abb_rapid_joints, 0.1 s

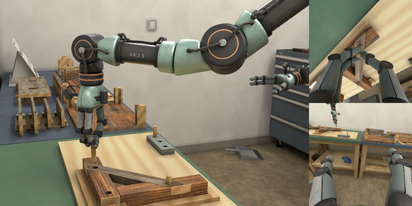R joints -16 49 64 -32 74 141, 406 -417 996, 58 80 -16, 81 -56 14, 126, tips 0 -75 146, 12 74 147, -12 74 147. L joints 39 27 52 21 -94 81, 577 482 982, 0 -1 -100, 12 -99 1, 1, tips 0 9 146, 12 -9 147, -12 -10 147. Torso joints 877. Base. Camera -32 1158 1304, 52 -82 -24, -84 -53 1
T_ROB_R: MoveAbsJ [-16.5,48.8,63.8,-32.4,74.3,140.9], vmax, fine, tool0;
T_ROB_R: g_MoveTo 126.1;
T_ROB_R: Set_thumb [0.0,-74.9,145.6];
T_ROB_R: Set_index [11.5,73.6,146.7];
T_ROB_R: Set_middle [-11.5,73.6,146.7];
T_ROB_L: MoveAbsJ [39.2,27.1,51.7,21.1,-94.0,80.6], vmax, fine, tool0;
T_ROB_L: g_MoveTo 1.3;
T_ROB_L: Set_thumb [0.0,9.1,145.6];
T_ROB_L: Set_index [11.5,-8.8,146.6];
T_ROB_L: Set_middle [-11.5,-9.9,146.9];
Set_torso [877.4];
Set_base [0.0,0.0,0.0];

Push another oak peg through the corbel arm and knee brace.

T_ROB_L: MoveAbsJ [38.8,26.9,51.6,20.8,-93.3,80.7], vmax, fine, tool0;
T_ROB_L: g_MoveTo 0.0;
T_ROB_L: Set_thumb [0.0,4.7,143.7];
T_ROB_L: Set_index [11.5,-6.6,145.4];
T_ROB_L: Set_middle [-11.5,-5.1,145.1];
Set_base [0.1,-0.1,0.0];
